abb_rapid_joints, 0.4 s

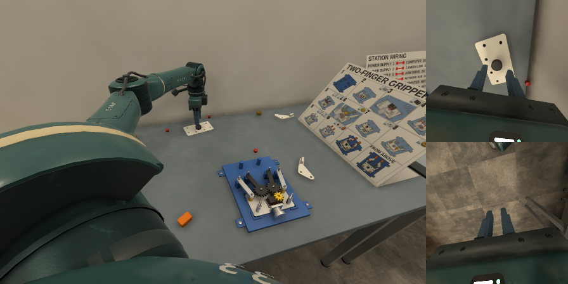R joints 92 84 -80 127 -83 100 -108, 329 -350 170, 0 0 -100, 48 88 -1, 18. L joints 79 60 -82 44 -92 86 115, 498 590 56, -1 -1 -100, 75 66 -1, 41. Torso joints 345. Base. Head 46 40. Camera 88 62 482, 53 55 -65, 72 -69 0
T_ROB_R: MoveAbsJ [92.2,84.5,-80.2,126.7,-82.6,99.8,-108.4], vmax, fine, tool0;
T_ROB_R: g_MoveTo 17.7;
T_ROB_L: MoveAbsJ [79.0,60.2,-81.8,43.9,-92.3,85.7,114.7], vmax, fine, tool0;
T_ROB_L: g_MoveTo 40.7;
Set_torso [345.2];
Set_base [0.0,0.0,0.0];
Set_head [46.3,40.2];

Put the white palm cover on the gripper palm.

T_ROB_L: MoveAbsJ [77.3,59.8,-81.9,43.5,-92.1,83.5,114.6], vmax, fine, tool0;
Set_base [0.2,0.0,0.0];
